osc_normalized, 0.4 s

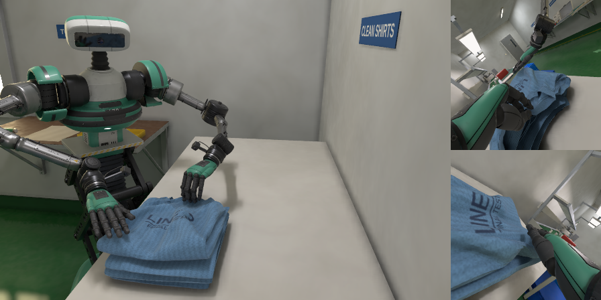R 555 -211 61, 38 -5 -92, 92 -12 38, 27, tips 54 105 74, 26 140 101, 4 154 102, -17 145 98, -40 120 88. L 527 55 78, 9 -37 -93, -24 90 -38, 0, tips 17 -47 122, 25 -56 126, 3 -53 124, -13 -49 122, -28 -51 109. Base. Camera 1367 -512 589, -72 62 -32, 65 76 0

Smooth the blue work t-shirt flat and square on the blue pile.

[-0.002, 0.012, -0.060, 0.007, 0.022, -0.001, 0.40, 0.007, -0.003, 0.000, 0.000, 0.000, 0.000, 0.000, 0.000, 0.000, 0.000, 0.000, 0.000, 0.000, 0.000, 0.000, 0.000, 0.000, 0.000, 0.000, 0.000, 0.000, 1.00, 0.000, 0.000, 0.000, 0.000, 0.000, 0.000, 0.000, 0.000, 0.000, 0.000, 0.000, 0.000, 0.000, 0.000, 0.000, 0.000, 0.000, 0.000]
